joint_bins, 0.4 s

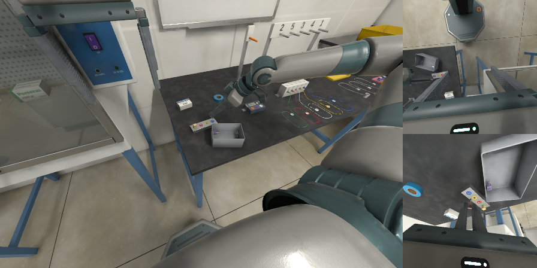R joints -45 110 40 131 87 -42 17, 536 -290 81, 42 39 -82, -68 74 1, 13. L joints 122 17 -79 102 125 -101 92, 442 3 322, 0 0 -100, 0 100 0, 128. Torso joints 578. Camera 125 -35 480, 60 -28 -75, -43 -90 0

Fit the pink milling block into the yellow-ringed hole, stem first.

103 111 130 114 194 173 10 0 128 128 128 128 128 128 128 255 128
